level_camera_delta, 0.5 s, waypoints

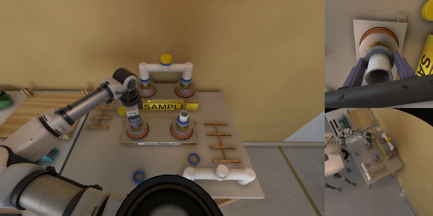R -126 512 381, 0 100 0, -28 0 96, 57. Base. Camera 1423, 0 75 66, 100 0 0

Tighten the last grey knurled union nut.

R502500500500641500495 B500500500
